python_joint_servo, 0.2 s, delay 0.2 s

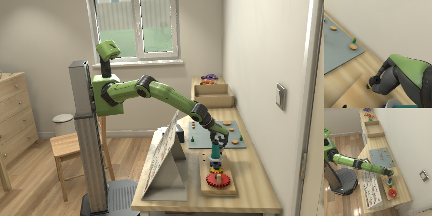R joints -52 127 58 31 131, 579 -565 95, 2 3 -100, 100 -6 1, 15, tips 15 27 125, 15 69 126, 6 45 69, -11 41 61. Torso joints 540. Base. Camera 119 -1747 737, 14 94 -32, 98 -17 -6
arm.servo_j([-0.915, 2.216, 1.020, 0.542, 2.280])
arm.gripper.move(0.015)
arm.move_thumb(0.015, 0.027, 0.125)
arm.move_index(0.015, 0.069, 0.126)
arm.move_middle(0.006, 0.045, 0.069)
arm.move_ring(-0.011, 0.041, 0.061)
torso.move(0.540)
base.move(0.000, 0.000, 0.000)

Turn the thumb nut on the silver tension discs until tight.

arm.servo_j([-0.917, 2.219, 1.020, 0.540, 2.281])
arm.gripper.move(0.009)
arm.move_thumb(-0.002, 0.032, 0.124)
arm.move_index(0.032, 0.064, 0.126)
arm.move_ring(-0.011, 0.041, 0.062)
